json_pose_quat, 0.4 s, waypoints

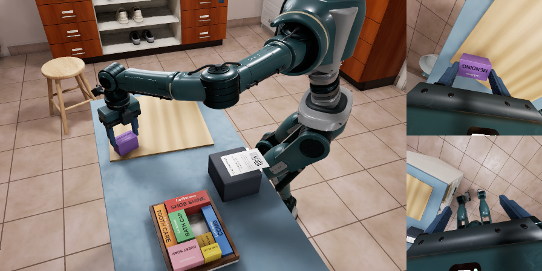R 404 -102 1165, 0 0 -100, 0 -100 0, 110. L 431 556 917, 1 0 -100, -34 -94 -1, 67. Base. Camera -123 1100 1560, 35 -67 -65, -88 -47 1
{"right": {"position": [0.404, -0.102, 1.165], "rotation": [0.000, -1.000, 0.001, 0.000], "gripper": 0.110}, "left": {"position": [0.431, 0.556, 0.917], "rotation": [0.002, -0.985, 0.175, -0.003], "gripper": 0.067}, "base": [0.000, 0.000, 0.000]}

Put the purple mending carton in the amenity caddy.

{"left": {"position": [0.398, 0.570, 0.971], "rotation": [0.002, -0.995, 0.098, -0.002], "gripper": 0.059}}
